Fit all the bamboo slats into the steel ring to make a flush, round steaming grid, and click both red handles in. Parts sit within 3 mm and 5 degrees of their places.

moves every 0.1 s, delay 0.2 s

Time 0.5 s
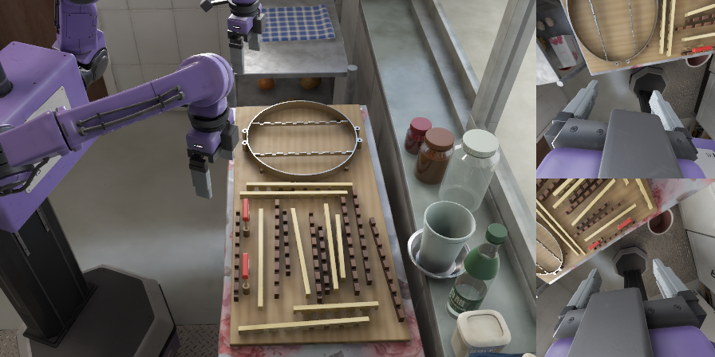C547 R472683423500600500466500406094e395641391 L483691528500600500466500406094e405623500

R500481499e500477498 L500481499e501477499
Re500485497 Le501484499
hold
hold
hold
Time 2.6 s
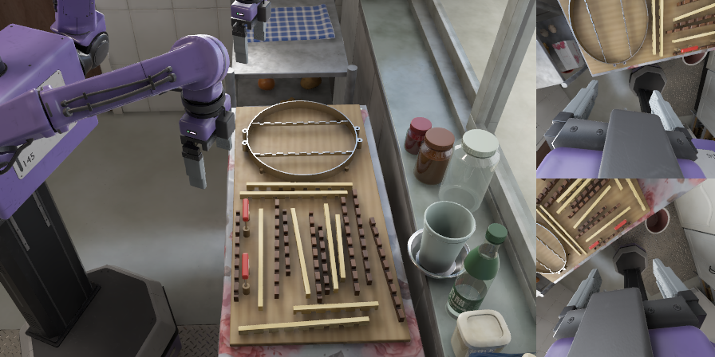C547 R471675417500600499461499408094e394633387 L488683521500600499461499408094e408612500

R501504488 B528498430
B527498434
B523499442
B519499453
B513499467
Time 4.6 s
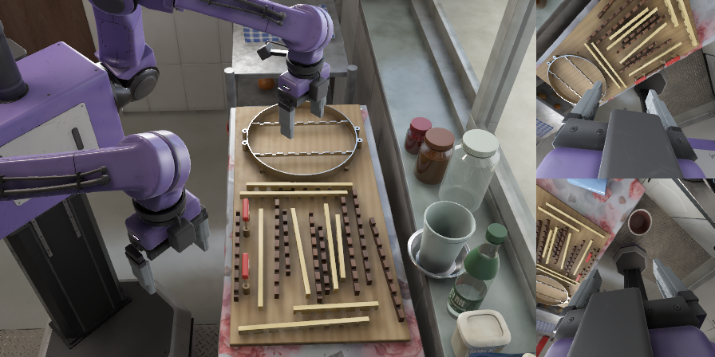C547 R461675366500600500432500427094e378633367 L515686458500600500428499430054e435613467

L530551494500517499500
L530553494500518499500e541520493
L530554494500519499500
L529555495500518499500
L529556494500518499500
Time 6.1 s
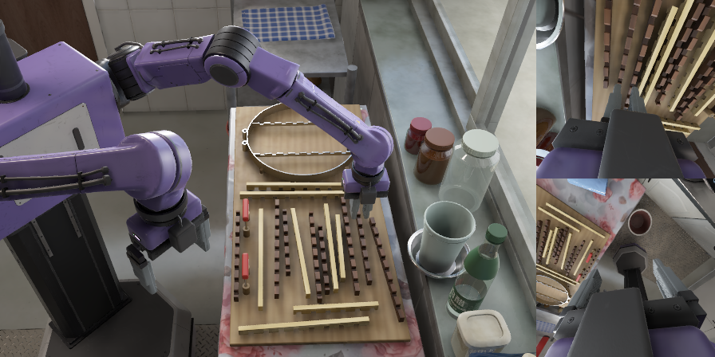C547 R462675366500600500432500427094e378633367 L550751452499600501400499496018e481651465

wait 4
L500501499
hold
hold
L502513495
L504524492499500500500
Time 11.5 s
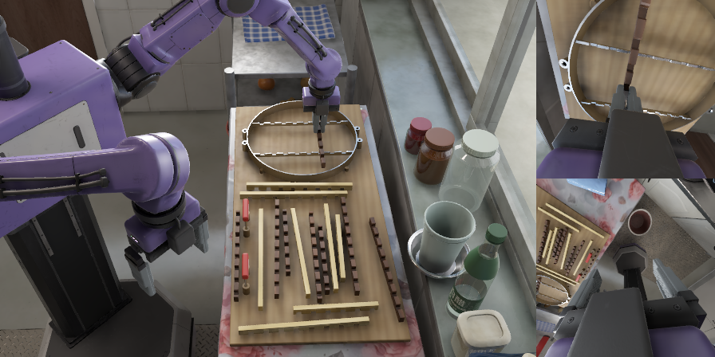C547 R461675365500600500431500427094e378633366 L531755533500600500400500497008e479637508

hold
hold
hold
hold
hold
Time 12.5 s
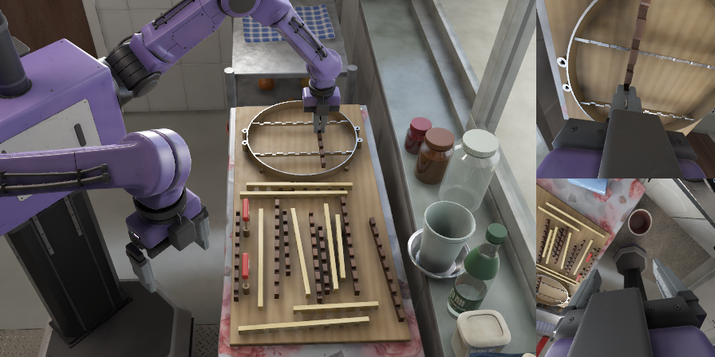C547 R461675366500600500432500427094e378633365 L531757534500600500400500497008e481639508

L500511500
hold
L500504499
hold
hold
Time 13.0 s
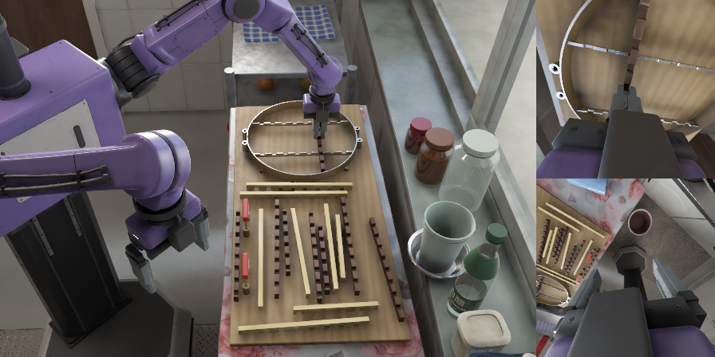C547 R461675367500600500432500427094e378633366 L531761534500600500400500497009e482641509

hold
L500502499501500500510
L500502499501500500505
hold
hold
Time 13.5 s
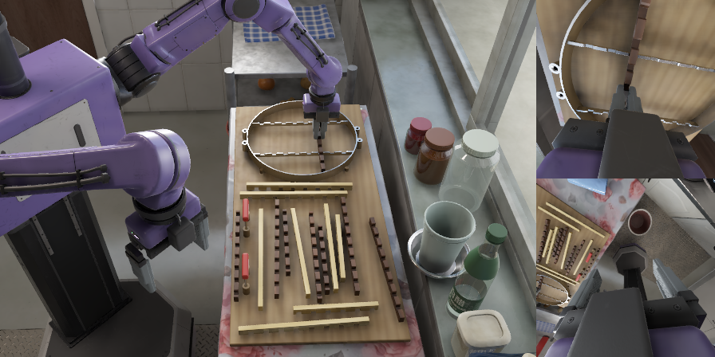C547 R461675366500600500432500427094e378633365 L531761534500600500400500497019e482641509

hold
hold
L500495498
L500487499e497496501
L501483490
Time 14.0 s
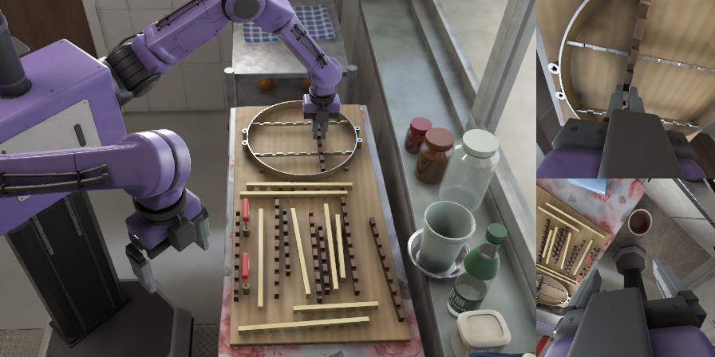C547 R461675366500600500432500427094e378633365 L531761534500600500400500497014e482641508

L503486473
L506491455
L508495444
L509497440
L509499438
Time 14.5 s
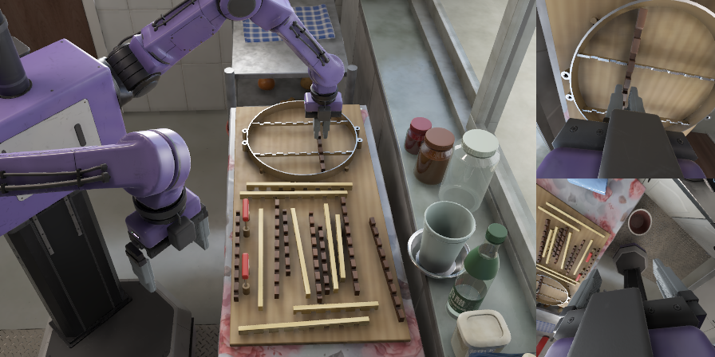C547 R461675367500600500432500427094e378633365 L532756526500600500400500497014e480637502

L509500438
L509500439e501505470
L509501439e501507470
L509502439e500508470
L509503440e500510472
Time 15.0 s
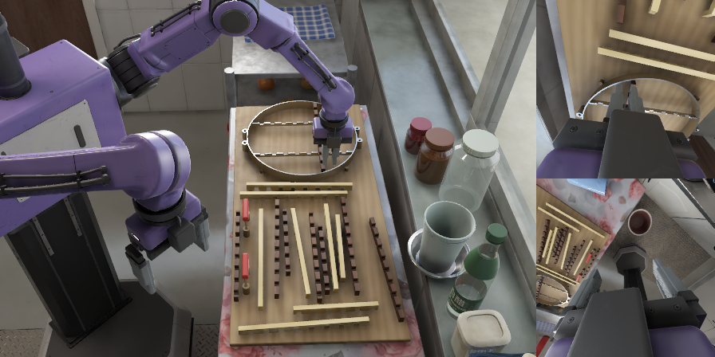C547 R461675366500600500431500427094e378633365 L536755499500600501400500497014e480637487

L509504441e499512472
L509505442e499514471
L509507442e498516470
L509507440499500499500e498518470
L508507439
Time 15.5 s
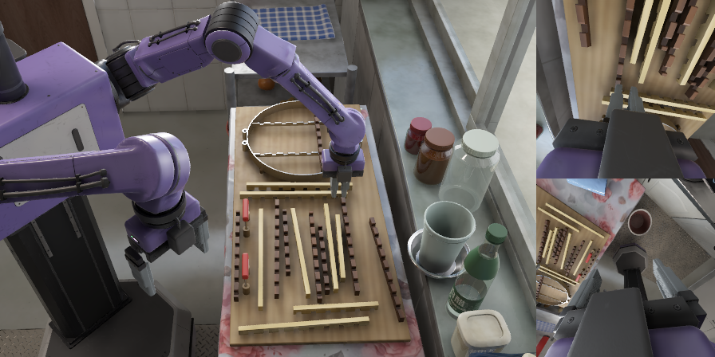C547 R462675366500600500432500427094e378633367 L540756469499600501400499497014e480644470

L507507442
L506507449
L505507461
L504507474
L502506485
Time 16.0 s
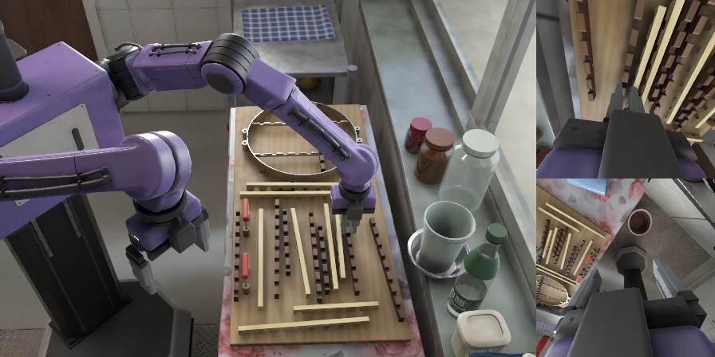C547 R462675366500600500432500427094e378633367 L544758444500600501400500497014e479653459

L501503493
L500501497
hold
hold
hold
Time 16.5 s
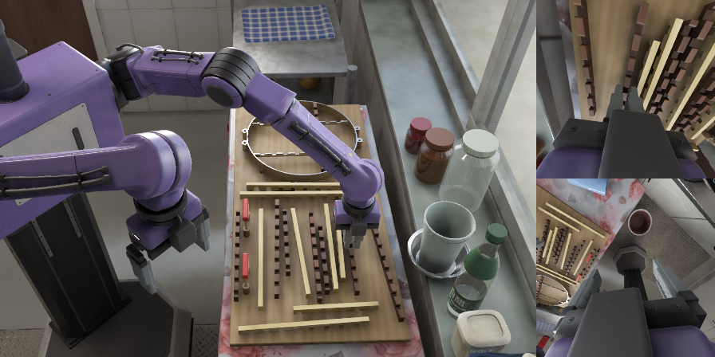C547 R462675366500600500432500427094e378633367 L544760439500600500400500497014e479656457

hold
hold
L500500499
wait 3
L500504500
L499507500500500501500
L499509500
L500508500
L500509500
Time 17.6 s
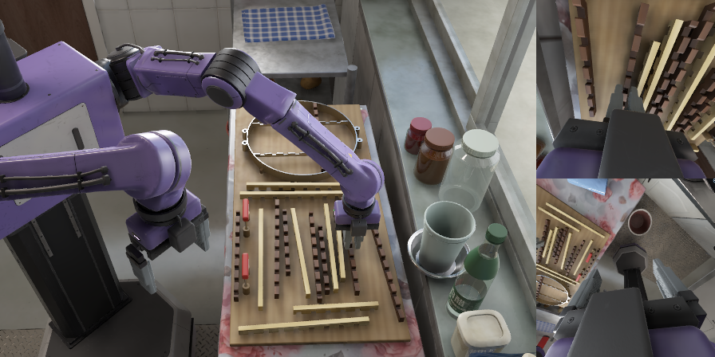C547 R462675366500600500432500427094e378633367 L544761439500600500400500497014e479656457

L500509500
L499508499
hold
hold
hold
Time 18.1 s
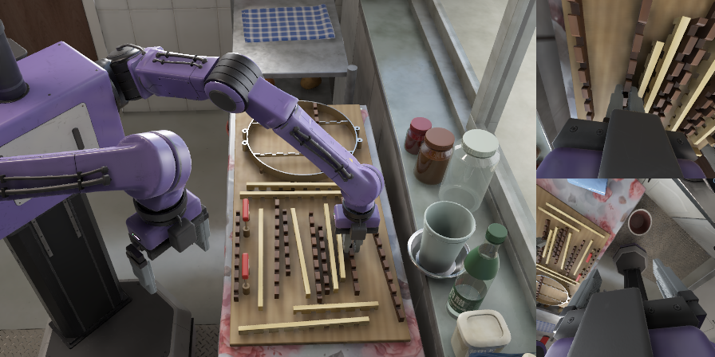C547 R462675366500600500432500427094e378633367 L544764439499600500400499497014e480659457

hold
hold
L500501500500500500486
hold
hold
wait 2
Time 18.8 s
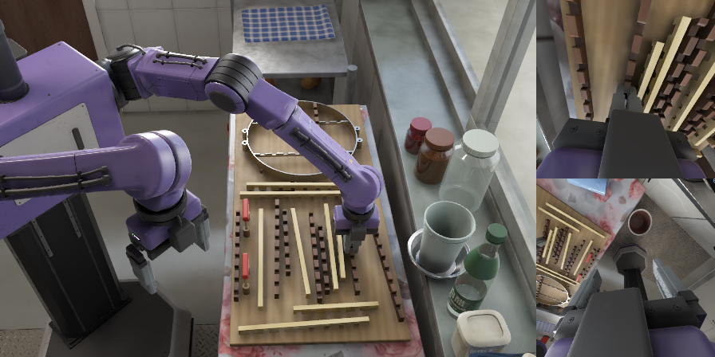C547 R462675366500600500432500427094e378633367 L544765439499600500400499497009e480659457

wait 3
L500490500
L499480501
L496476510
L492480522
L487485538e493470513
L484489549
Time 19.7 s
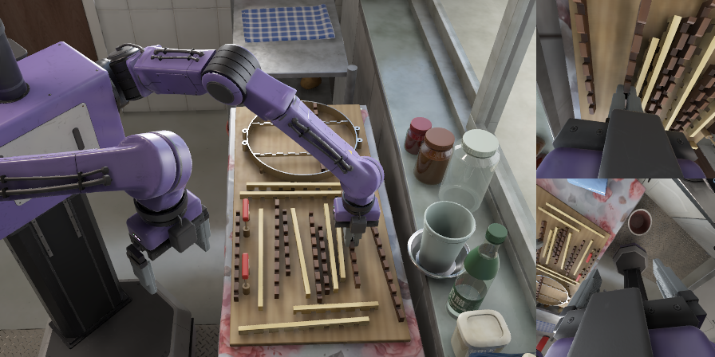C547 R462675366500600500432500427094e378633367 L543757442500600500400500497009e479652459

L481493556
L481496559
L480498560
L480500559501500500500
L480500559e497482529
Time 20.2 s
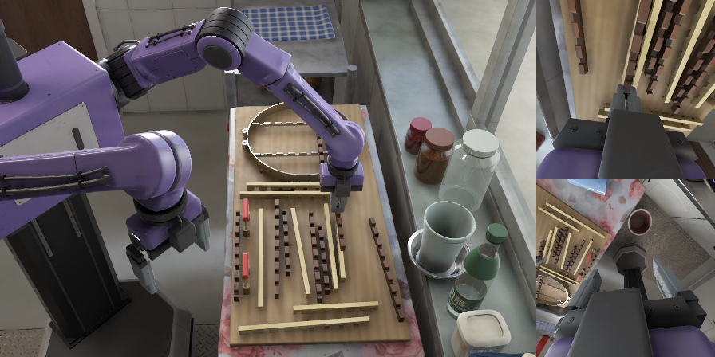C547 R462675366500600500432500427094e378633367 L535754467500600500400500497009e477639470

L480500559e497485529
L480499559e497486531
L479500559e497488534
L480500559e496490535
L480501559e496492535
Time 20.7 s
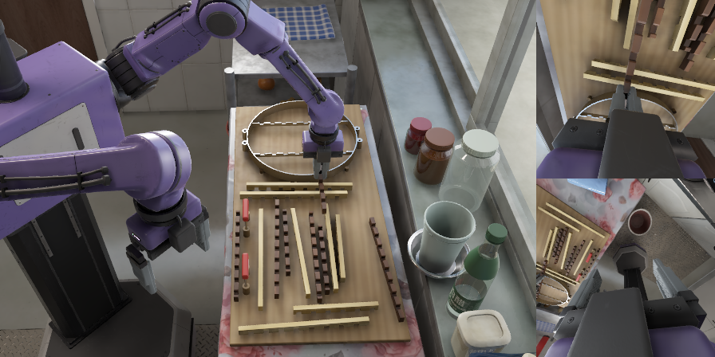C547 R462675366500600500432500427094e378633366 L527753493500600500400500497009e476632485

L480501559e495494536
L480502557e495496535
L482504552e496499532
L485504544e497500527
L489505531e498501519
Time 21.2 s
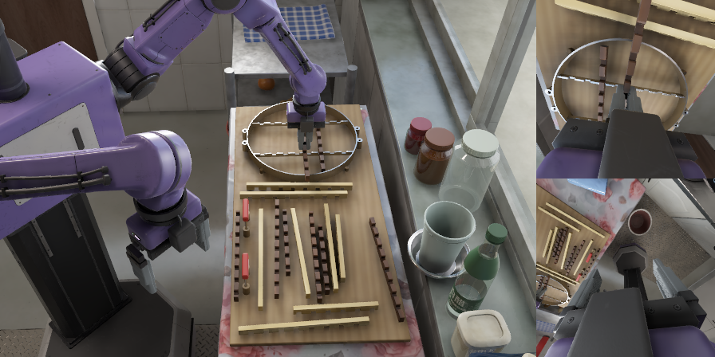C547 R462675366500600500432500427094e378633367 L519754518500600500400500497009e475630499

L493504520e499502512
L496503509
hold
hold
hold
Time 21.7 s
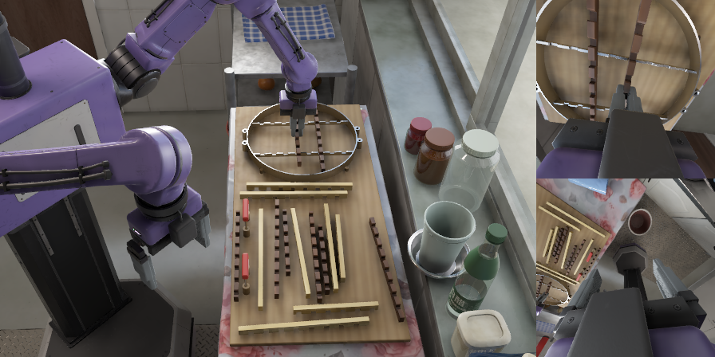C547 R462675368500600499432500427094e378633366 L515756530500600500400500497009e474630507

hold
hold
hold
L501507500
L501512499
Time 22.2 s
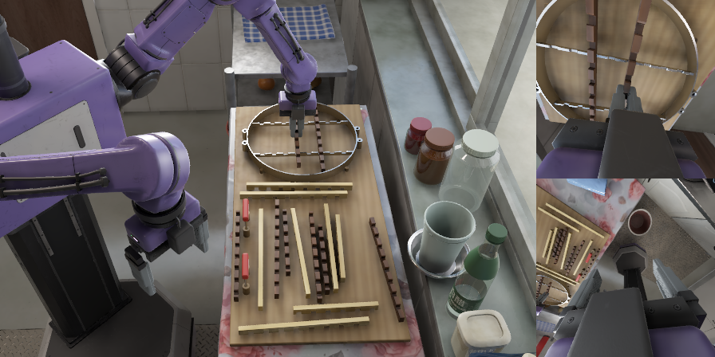C547 R461675365500600500431500427094e378633366 L515755529500600501400500497009e474630506

L501515499
L501514500
L501512500
L500510500
L500507499
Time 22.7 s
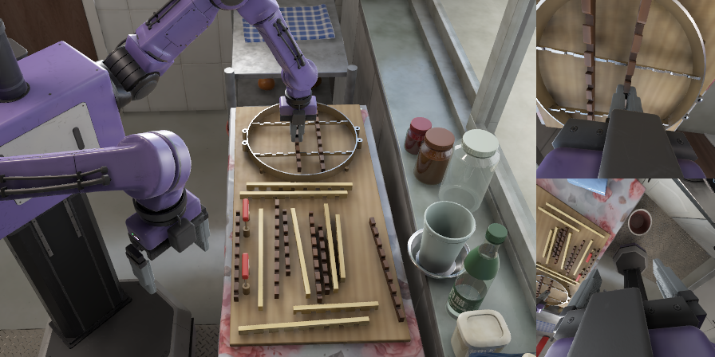C547 R462675366500600500432500427094e378633366 L515760529500600500400500497009e476633509

hold
hold
hold
hold
L500501498500500500510
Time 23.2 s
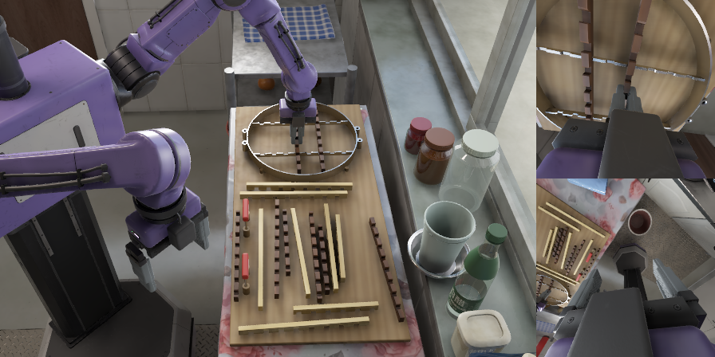C547 R461675367500600500432500427094e378633366 L515762529500600500400500497009e477634508

L500501498500500500505
hold
hold
hold
hold
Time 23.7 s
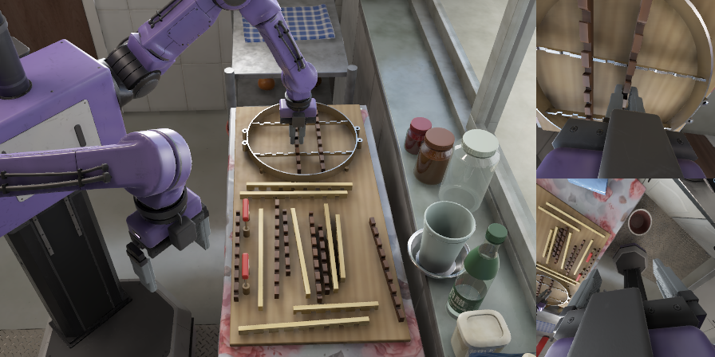C547 R462675367500600500432500427094e378633365 L515762529500600499400500497014e477634508

L500498497
L500490498
L500483497
L499483490
L497489480
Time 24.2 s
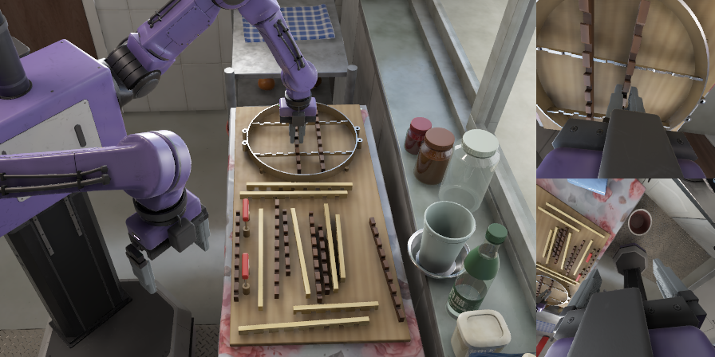C547 R462675366500600500432500427094e378633365 L515759529500600500400500497014e475632507

L495494465
L494496452
L493497442
L491498436500501500500
L491499434e495496464
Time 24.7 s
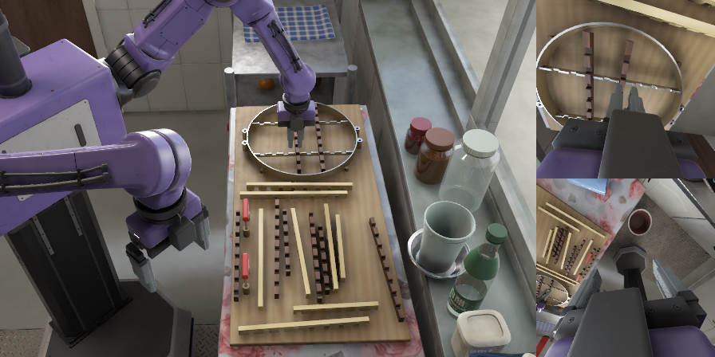C547 R462675366500600500432500427094e378633365 L513755513500600500400500497014e472627497

L490500433500501500500
L491501433
L491502433500501500500
L491504434499501500500
L491505436
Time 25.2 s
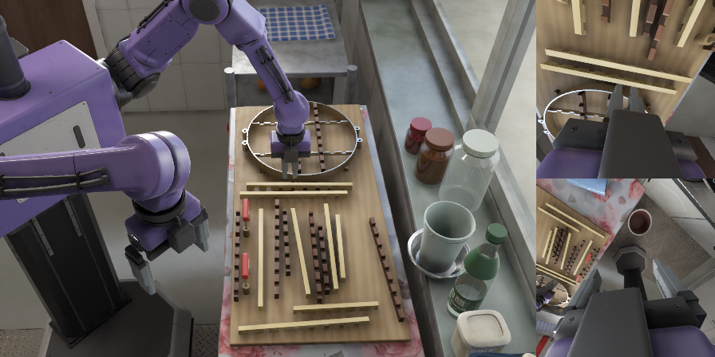C547 R461675366500600500431500427094e378633366 L509754486500600501400500498014e469626481

L491506437
L491506437499501500500
L491507435e483511460
L490507434
L491508440500501500500
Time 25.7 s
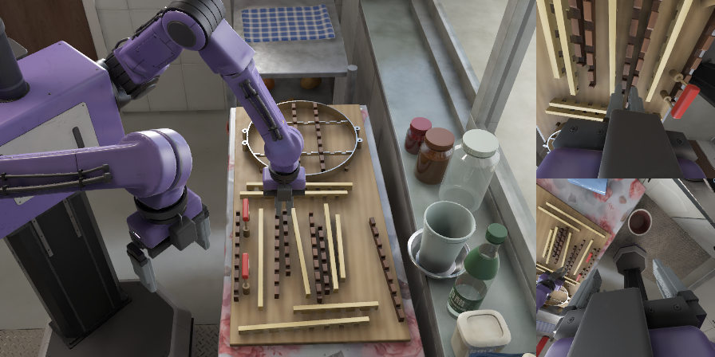C547 R462675367500600500432500427094e379633367 L504757455500600500400500500014e462629461

L492508450
L495507465
L497506477
L498504488
hold
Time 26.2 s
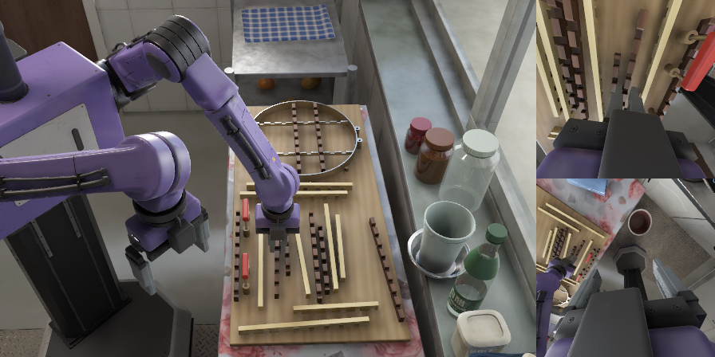C547 R462675366500600500432500427094e378633367 L501759434500600501400500501014e457635449

hold
hold
hold
L500504501
L500507501499501501500
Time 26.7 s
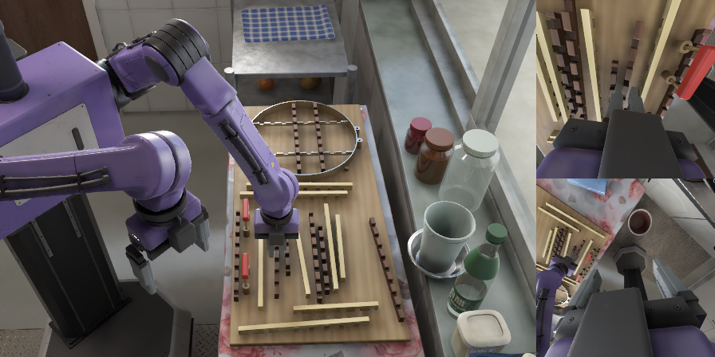C547 R462675366500600500432500427094e378633367 L501760433500600500400500501014e457635448

L500509501
L500508500
L500509500
L500509500
L500507500
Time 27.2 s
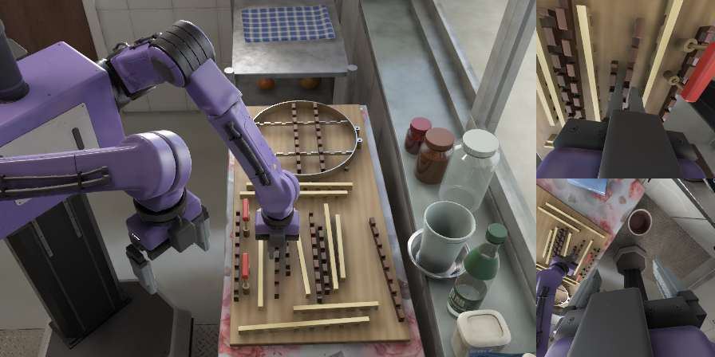C547 R462675366500600500432500427094e378633367 L501763433499600500400499501014e459637449

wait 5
L499501499500500500486
hold
hold
hold
hold
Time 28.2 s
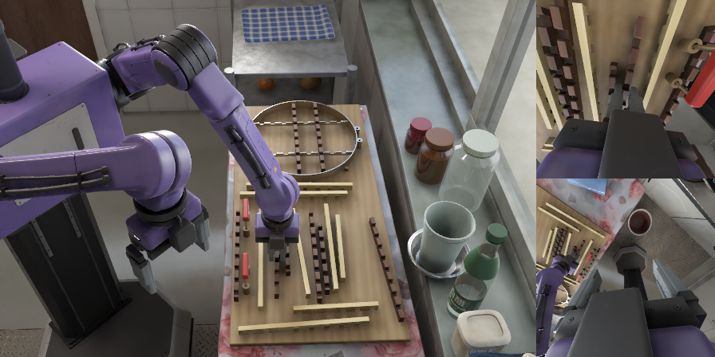C547 R462675366500600500432500427094e378633367 L501764433499600499400499501014e460638449

hold
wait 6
L500491500
L500481502
L501477511
L501481523e494483512
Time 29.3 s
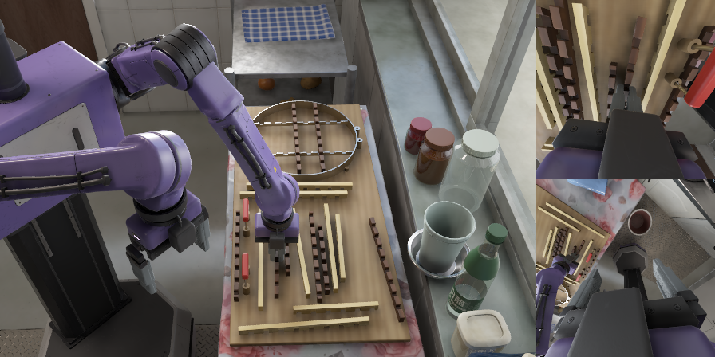C547 R462675366500600500432500427094e378633367 L501764433499600499400499501008e460637449

L502487539501499500500e501483519
L504491551e506484526
L505495558e511485532
L504498561500499500500e513488534
L503498561
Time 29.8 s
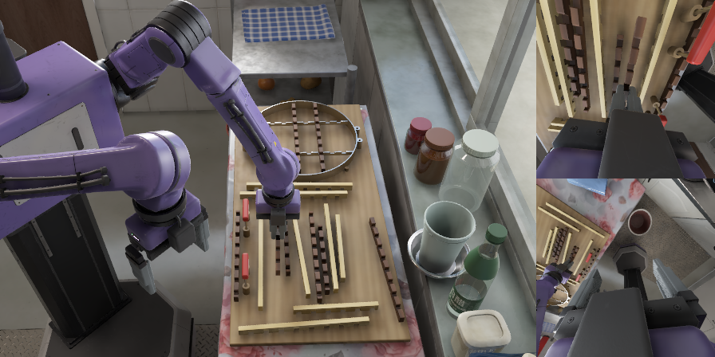C547 R462675366500600500432500427094e378632366 L502755445500600500400500501008e459629456

L503498560
L503497559501499500500
L504498560
L504499560
L504499560
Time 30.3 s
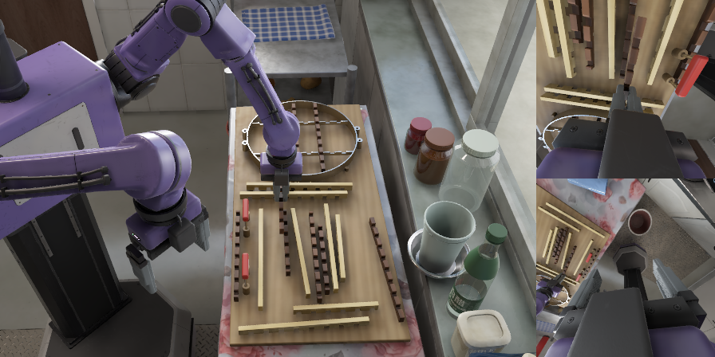C547 R462675366500600500432500427094e378633366 L504754472500600499400500500008e465625473

L504500560501499500500
L503501561
L504502560501499499500
L504502559501499499500e504504532
L504503553e504506528
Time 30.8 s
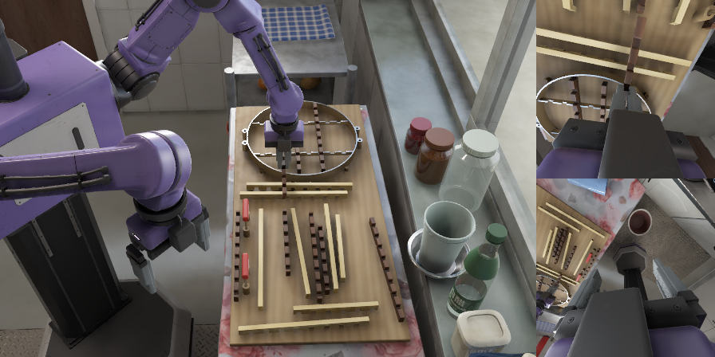C547 R462675366500600500432500427094e378633366 L505753500499600499400499498008e469624492

L503504545
L502504532
L501504521
L500502509
hold
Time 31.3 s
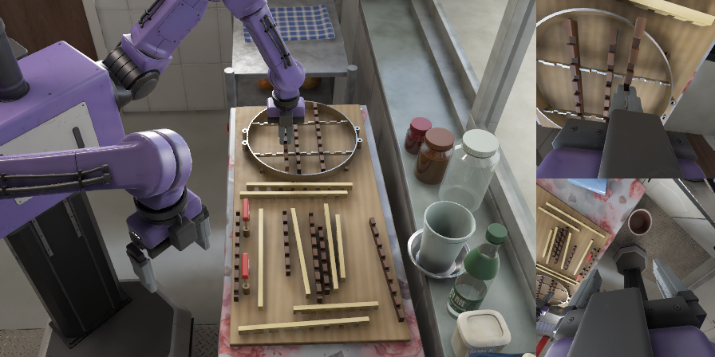C547 R462675367500600500432500427094e378633366 L507755524500600499400500498008e470626506

L500499497
L500499495
hold
hold
hold
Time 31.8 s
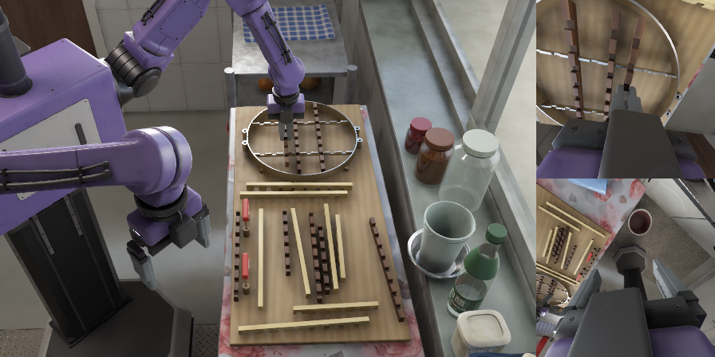C547 R462675367500600500432500427094e378633365 L507755526500600500400500498008e470626505

hold
L501502499
hold
hold
hold
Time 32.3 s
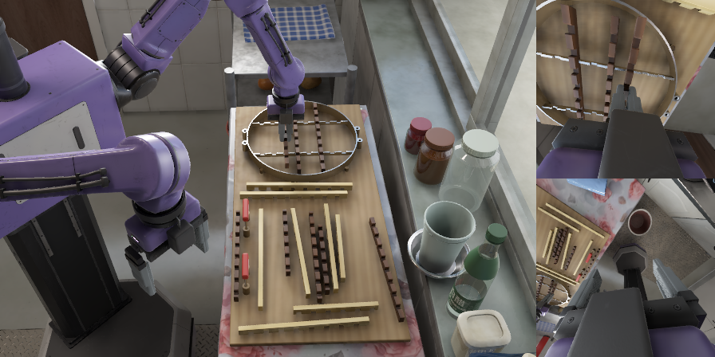C547 R461675366500600500431500427094e378633366 L507755525500600500400500498008e471627506

hold
hold
L500506500
L499510500500499501500
L499513499
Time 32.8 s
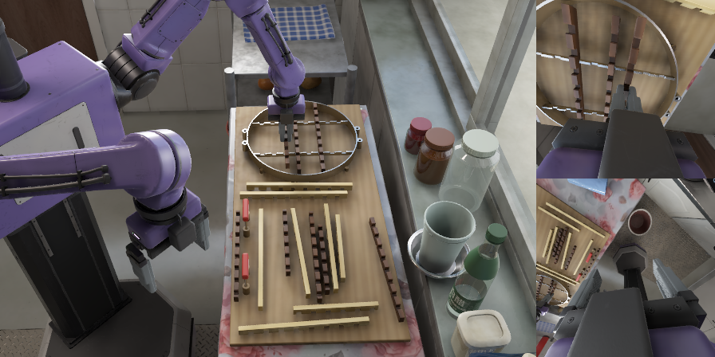C547 R462675367500600500432500427094e378632366 L507755525500600500400500498008e471627507

L499512498
L500511497
L500509496
L500507496
hold
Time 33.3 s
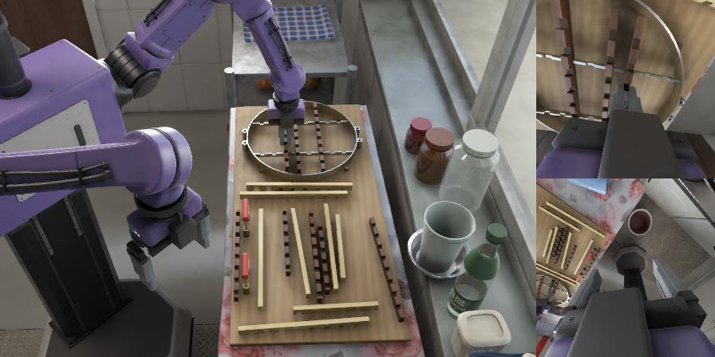C547 R462675367500600500432500427094e378633365 L507760526499600499400499497009e474630507

hold
hold
hold
L500502497
L500498497
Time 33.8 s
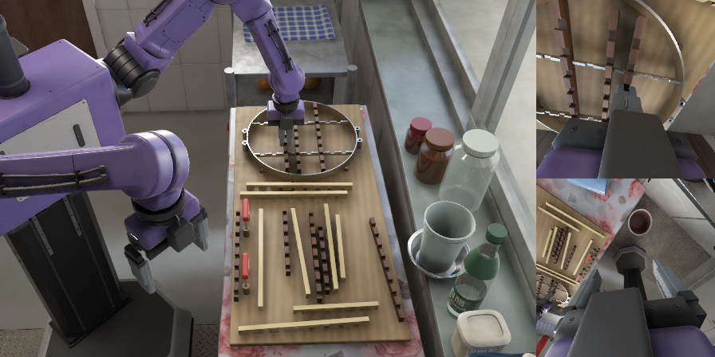C547 R461675366500600500432500427094e378633365 L507760526500600500400500497008e474630507

L500494498
L500490499
L499488499
L499489498
L500493497
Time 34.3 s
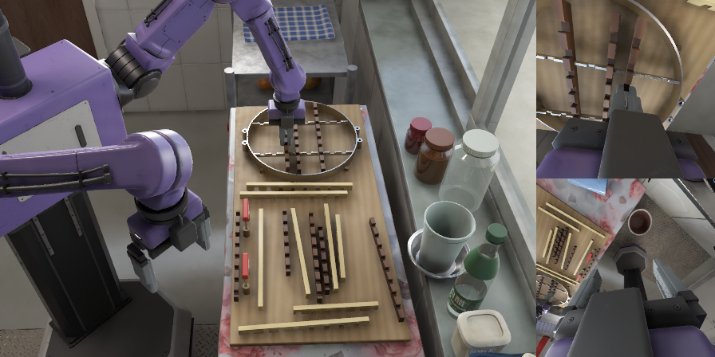C547 R462675367500600500432500427094e378633365 L507758525499600500400499497008e472628506

L501497497
hold
hold
hold
hold
